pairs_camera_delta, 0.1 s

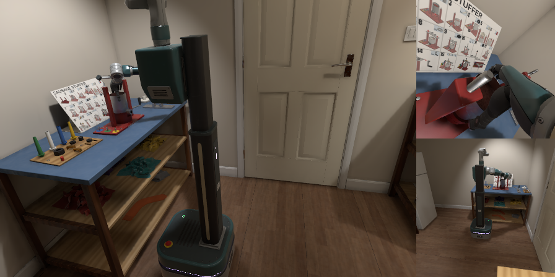R -593 -273 1613, 1 83 56, -50 -48 72, 96, tips 16 -23 117, 21 119 116, 4 116 120, -12 115 117, -27 107 101. Base. Camera 1349, -7 -90 -43

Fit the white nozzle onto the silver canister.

position x=-1 y=-18 z=-9 thumb thumb_x=+3 thumb_y=+1 thumb_z=+0 index index_x=+0 index_y=-3 index_z=+2 middle middle_x=+0 middle_y=+0 middle_z=+0 ring ring_x=+0 ring_y=+0 ring_z=+0 little little_x=-1 little_y=+4 little_z=-3 | base forward=+0 left=+0 turn_left=+0.0
